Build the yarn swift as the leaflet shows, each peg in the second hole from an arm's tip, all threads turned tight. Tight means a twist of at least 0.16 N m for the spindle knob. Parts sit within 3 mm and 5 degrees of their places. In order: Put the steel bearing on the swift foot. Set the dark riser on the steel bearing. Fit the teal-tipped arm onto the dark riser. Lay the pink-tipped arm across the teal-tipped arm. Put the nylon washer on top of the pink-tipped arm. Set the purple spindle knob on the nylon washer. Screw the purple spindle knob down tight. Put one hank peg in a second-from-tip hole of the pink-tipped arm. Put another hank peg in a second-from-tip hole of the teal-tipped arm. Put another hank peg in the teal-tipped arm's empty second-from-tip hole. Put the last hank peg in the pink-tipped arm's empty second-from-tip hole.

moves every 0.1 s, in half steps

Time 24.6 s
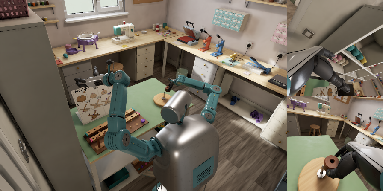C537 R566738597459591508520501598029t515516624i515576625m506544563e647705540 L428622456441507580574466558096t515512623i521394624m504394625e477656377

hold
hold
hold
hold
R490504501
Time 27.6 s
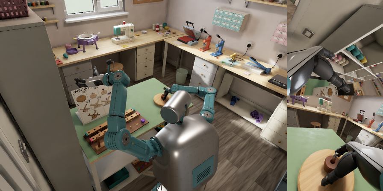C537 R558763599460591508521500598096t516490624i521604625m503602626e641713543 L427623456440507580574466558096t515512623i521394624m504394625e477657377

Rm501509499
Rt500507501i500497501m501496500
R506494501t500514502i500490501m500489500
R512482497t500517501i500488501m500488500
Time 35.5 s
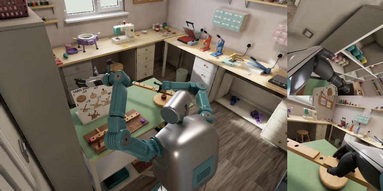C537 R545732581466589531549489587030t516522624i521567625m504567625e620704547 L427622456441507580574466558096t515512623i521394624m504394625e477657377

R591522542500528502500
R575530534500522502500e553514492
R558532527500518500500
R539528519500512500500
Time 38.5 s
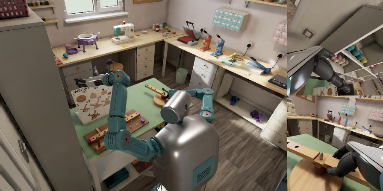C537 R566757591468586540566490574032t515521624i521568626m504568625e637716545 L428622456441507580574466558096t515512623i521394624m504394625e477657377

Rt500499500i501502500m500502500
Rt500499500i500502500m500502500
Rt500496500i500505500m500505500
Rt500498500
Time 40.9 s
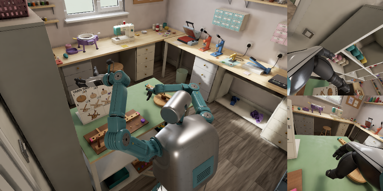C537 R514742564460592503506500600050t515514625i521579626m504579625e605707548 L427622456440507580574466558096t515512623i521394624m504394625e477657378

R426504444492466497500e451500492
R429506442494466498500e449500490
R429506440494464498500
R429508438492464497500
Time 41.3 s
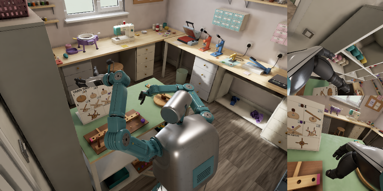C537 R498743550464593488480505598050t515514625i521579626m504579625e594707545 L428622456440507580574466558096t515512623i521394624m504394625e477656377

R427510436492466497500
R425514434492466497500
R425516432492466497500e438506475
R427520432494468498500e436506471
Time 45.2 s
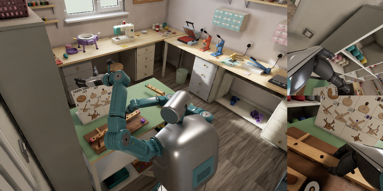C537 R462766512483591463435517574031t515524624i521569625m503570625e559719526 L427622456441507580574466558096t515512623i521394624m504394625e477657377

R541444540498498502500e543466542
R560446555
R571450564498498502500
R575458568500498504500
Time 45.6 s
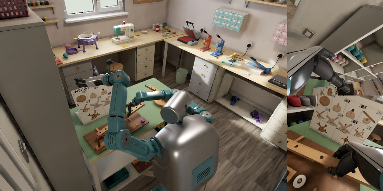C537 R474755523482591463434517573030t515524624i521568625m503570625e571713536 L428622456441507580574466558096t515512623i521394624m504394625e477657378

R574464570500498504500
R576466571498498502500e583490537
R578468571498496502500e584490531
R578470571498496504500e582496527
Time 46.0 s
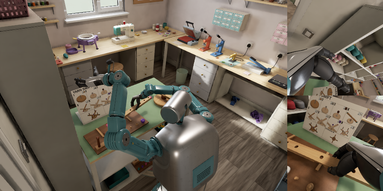C537 R490747538480590462432515572030t515524624i521568625m503570625e589711544 L428622456441507580574466558096t515512623i521394624m504394625e477656377

R578476571498498504500e580502523
R578476573498498504500e577502516
R578476573498498504500e573502510
R578478571498498504500
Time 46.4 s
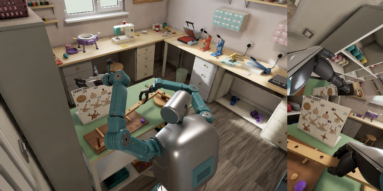C537 R507742554478589461430514570030t515524624i521568625m503570625e606712548 L428622456441507580574466558096t515512623i521394624m504394625e477657377

R578480571500496502500
R578482573500496502500
R580484573498498502500
R580486573498500502500
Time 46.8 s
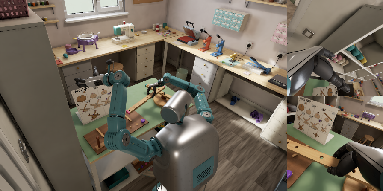C537 R524738569478589460429513569030t515524624i521568625m503570625e619713548 L427622456441507580574466558096t515512623i521394624m504394625e477657377

R580488573e541498495
R580490573500500502500e537496495
R580490573e526498496
R580494573e514498499
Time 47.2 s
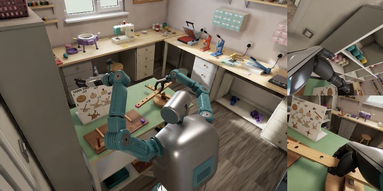C537 R542736585476588460428512569030t515524624i521568625m503570625e627713547 L428622456441507580574466558096t515512623i521394624m504394625e477657377

R578500571e508498499
R577504569e500498500
R567510560e494498501
R554518549e488500503
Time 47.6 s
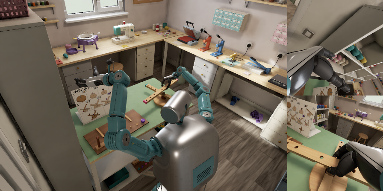C537 R557737598476588459428512569030t515524624i521568625m503570625e627713547 L428622456441507580574466558096t515512623i521394624m504394625e477657377

R535518533e488498505
R521514518
R507506507
R502502502
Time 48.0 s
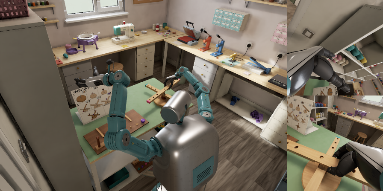C537 R564741605476588460428512569030t515524624i521568625m503570625e626713547 L428622456441507580574466558096t515512623i521394624m504394625e477657377

hold
hold
hold
R499502506496498502500
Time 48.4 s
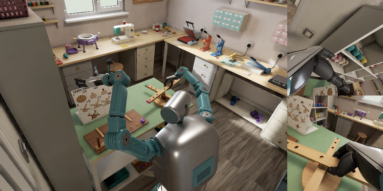C537 R564741605476588460429512569030t515524624i521568625m503570625e626713547 L428622456441507580574466558096t515512623i521394624m504394625e477657377

R499506510494498503500
R499516512494498505500
R501524514494498505500
R501528510494498503500
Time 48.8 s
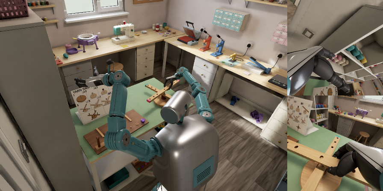C537 R564744607474586455427513567030t515524624i521568625m503570625e619713548 L428622456440507580574466558096t515512623i521394624m504394625e477657377

R500526504
R500524500
R500524498
R500530500
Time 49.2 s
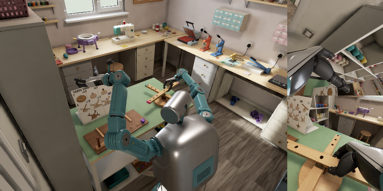C537 R563749608474585454426513566030t515524624i521568625m503570625e618716548 L428622456441507580574466558096t515512623i521394624m504394625e477657377

R502536500
R502532500
R502524502
hold
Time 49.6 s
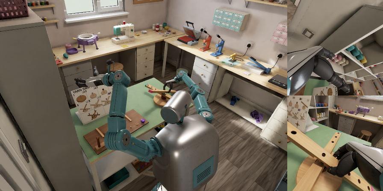C537 R564754608473585454426513567030t515524624i522568625m503569625e618719548 L428622456441507580574466558096t515512623i521394624m504394625e477657377

hold
Rt503533488m501490497
R500514500
hold
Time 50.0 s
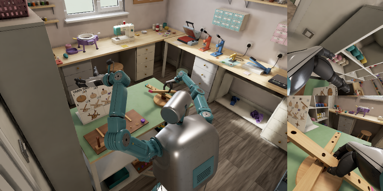C537 R564754608473585454426513567030t515524624i522568625m504569625e618719548 L428622456441507580574466558096t515512623i521394624m504394625e477657377

hold
R500506500
R500498500
R500488500504500496500
R500476500508500495500
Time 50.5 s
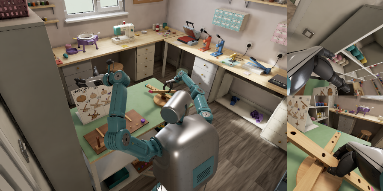C537 R564753608475585455427514567030t515524624i522568625m504569625e619718548 L427622456440507580574466558096t515512623i521394624m504394625e477657377

R500472498515498491500
R500474498521498486500
R500478496523498484500
R502478498525498484500
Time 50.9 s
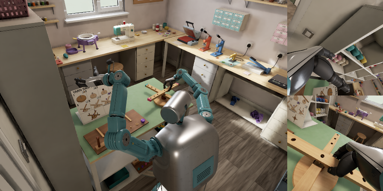C537 R564748608484593467427511567030t514524624i521568625m504569625e625716548 L428622456441507580574466558096t515512623i521394624m504394625e477657377

R502478498526498482500
R500478496524498482500t505534488i499477492e521482494
R500480496521498486500e518480496
R500484498517498489500
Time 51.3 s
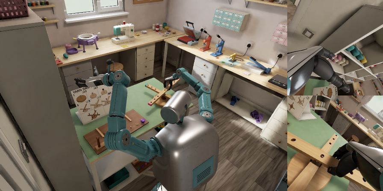C537 R565744608497599485427508568030t515524624i522568625m504569625e630712547 L427622456440507580574466558096t515512623i521394624m504394625e477657377

R502488500511500493500
R500490500504500496500
R500496498502500498500
hold
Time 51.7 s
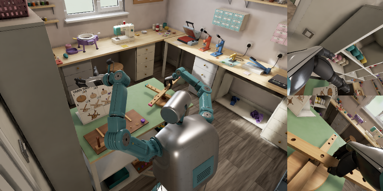C537 R565743608501600491428507569030t515524624i522568625m504569625e631711546 L428622456441507580574466558096t515512623i521394624m504394625e477657377

hold
R500498500
hold
hold
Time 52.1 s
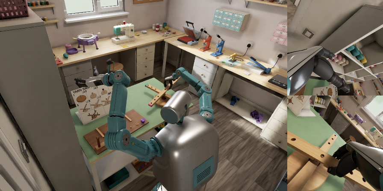C537 R565743608501600491428507569030t515524624i522568625m504569625e631711546 L428622456441507580574466558096t515512623i521394624m504394625e477657377

R500498500498500502500
R500498500496500506500
R500498498491502509500
R500498498487502513500
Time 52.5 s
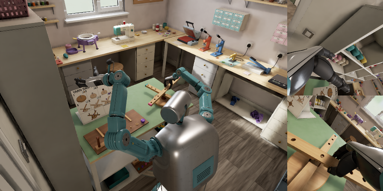C537 R565743608497599488428507569030t515524624i522568625m504569625e631712546 L428622456441507580574466558096t515512623i521394624m504394625e477657377

R500498498485502515500t506534487
R500498498487502515500
R500498498491502511500
R500500498493502507500
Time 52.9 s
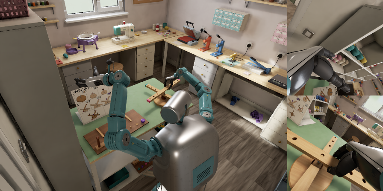C537 R565742607487597479428506569030t516524624i522568625m504569625e631713546 L428622456441507580574466558096t515512623i521394624m504394625e477657377

R500498500496500504500
hold
R500498500
hold
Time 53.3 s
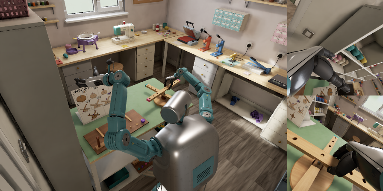C537 R565742607486596477428506569030t516524624i522568626m504569625e630713547 L428622456441507580574466558096t515512623i521394624m504394625e477657377

hold
R500502498500498502500
R500506498500494504500
R500516498
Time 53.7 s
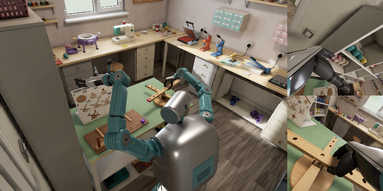C537 R565743607485596477426505568030t516524624i522568626m504569625e631714547 L428622456441507580574466558096t515512623i521394624m504394625e477657377

R500526498498496502500
R500530498
R500528500t503533487i498476491
R500532500
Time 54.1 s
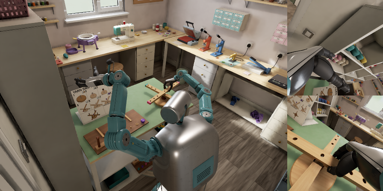C537 R565749607485596476425505566030t517524624i522568626m504569625e631717546 L428622456441507580574466558096t515512623i521394624m504394625e477657377

R500534500
R500530500
R500520500
R500510500
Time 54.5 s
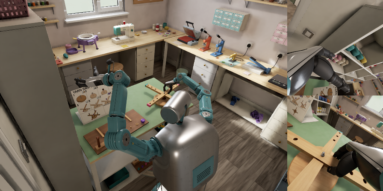C537 R564756607485596476425505566030t516524624i521568625m504569625e632720546 L428622456441507580574466558096t515512623i521394624m504394625e477657377

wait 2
Rt502525492i499482494m501492498
Rt501509498i500494498m500497499
Rt500499500i500501500m500501500
Rt500499500i500501500
Rt500499500i500502500m500502500
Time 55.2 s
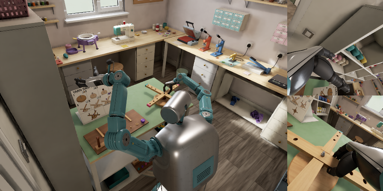C537 R564756607485596476425505566034t516521624i521570626m504571625e632720546 L428622456441507580574466558096t515512623i521394624m504394625e477657377

Rt500499500i500502500m500502500
Rt500496500i500504500m500505500
Rm500503500
Rt500498500i500502500m500501500
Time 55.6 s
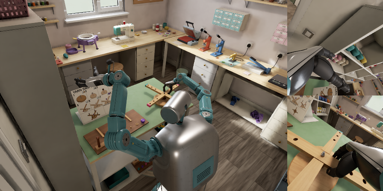C537 R564756607485596476425505566041t516518624i521574626m504575625e632720546 L428622456441507580574466558096t515512623i521394624m504394625e477657377

Rt500501500
Rt499498500i500503500m500503500
R502494500t499496500i500505500m500505500
R502486502
R502470502
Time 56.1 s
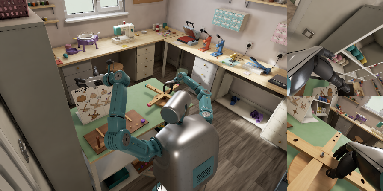C537 R565754607485596476425505566049t515515624i521579626m504579625e632719546 L428622456441507580574466558096t515512623i521394624m504394625e477657377

R498458500t500499500
R493454493e498474500
R487458487
R489468487
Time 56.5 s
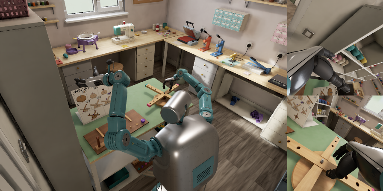C537 R563745605485596476425505566050t515514624i521579626m504579625e631715546 L427622456440507580574466558096t515512623i521394624m504394625e477657378

R493482489
R496492496
hold
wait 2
Rt500499500i500501500m500499500
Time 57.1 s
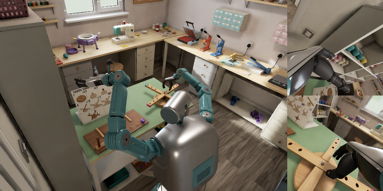C537 R562743604485596476425505566050t515514624i521579626m504579625e631714546 L428622456441507580574466558096t515512623i521394624m504394625e477657378

Rt500494501i499508501m500490497
Rt500484501i497517501m501472479
Rt500478499i495522498m502467460
Rt500481498i495517497m501479461
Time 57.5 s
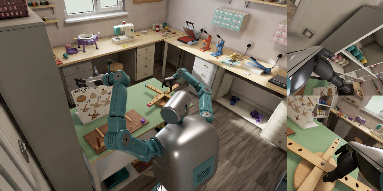C537 R562743604485596476425505566062t515496625i517599625m505547594e631714546 L428622456441507580574466558096t515512623i521394624m504394625e477657378

Rt500488498m501492475
Rm501499488
Rm501499494
Rm500500496
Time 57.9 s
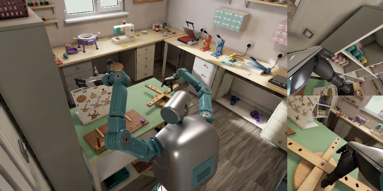C537 R562743604485596476425505566072t515488623i515605624m506544576e631714546 L428622456441507580574466558096t515512623i521394624m504394625e477657378

R496498496t500506501i500495501
R491492489t500511502i500489502
R482488478t500516501i500489501
R471484463500498502500t500513500i500487500
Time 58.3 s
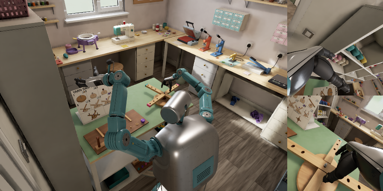C537 R559741601485596476425505566052t515501625i515594626m506544574e632714546 L428622456441507580574466558096t515512623i521394624m504394625e477657378

R456484448t500510500i500489500
R443486435498496502500t500510500i500488500
R436490426496494504500t500506500i500496500
R434494422496494506500t501516498i501487499m500500497e494496501
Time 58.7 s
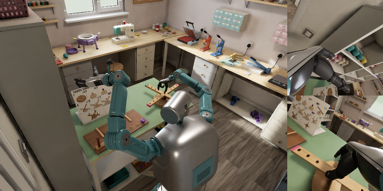C537 R547739586483595474423504564036t515512625i515582625m506544574e632714546 L427622456440507580574466558096t515512623i521394624m504394625e477657378

R434498422t500502500i500497500m500499500
R434500422496496504500t500506499i500491499m500499500
R432504422496494506500t500496500i500503500m500500501
R434506422496492506500t500497500
